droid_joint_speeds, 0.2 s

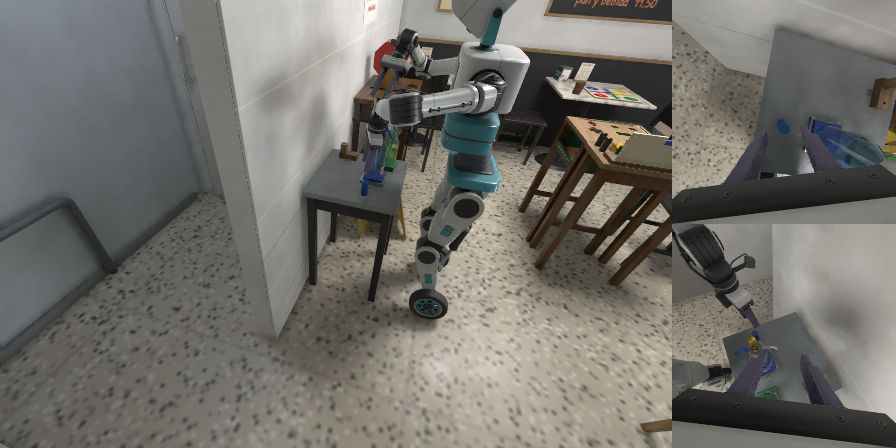R joints 65 43 -46 125 -100 89 15, 436 -78 1079, 30 48 -83, 84 -54 0, 60. L joints 90 47 -110 118 -107 64 96, 416 161 867, 14 -11 -98, 34 -93 16, 60. Torso joints 397. Base. Camera 214 1318 1496, 21 -74 -64, -95 -30 4

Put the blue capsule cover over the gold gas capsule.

[-0.39, 0.64, 0.19, 0.19, -0.11, -0.23, 0.07, 0.53, -0.39, -0.55, 0.02, -0.65, 0.16, 0.19, 1.02, 0.53, 0.002, 0.000, 0.000, 0.00]
